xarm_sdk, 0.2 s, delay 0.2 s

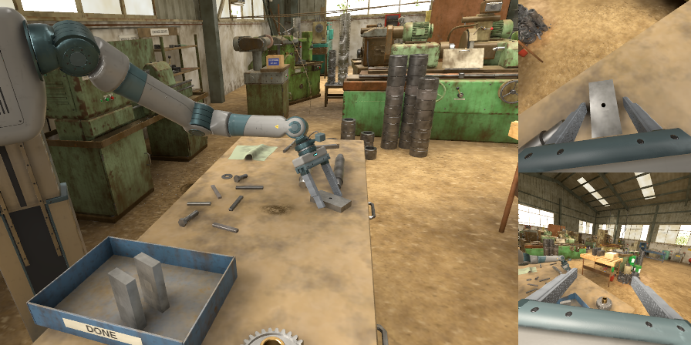R 668 -38 455, 6 100 -7, 100 -6 -2, 128. L 344 859 18, 52 13 -85, 25 -97 0, 87. Camera 1074 199 542, -80 44 -40, 50 86 -5
right.set_servo_cartesian([667.7, -38.4, 455.1, -165.3, -85.7, 71.7])
right.set_gripper_position(850)
left.set_servo_cartesian([344.3, 858.6, 17.5, 179.9, -32.2, 14.5])
left.set_gripper_position(576)

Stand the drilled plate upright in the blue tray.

right.set_servo_cartesian([667.6, -38.5, 455.1, -165.9, -85.8, 72.2])
left.set_servo_cartesian([344.7, 858.0, 25.1, 179.3, -32.0, 15.1])
left.set_gripper_position(328)
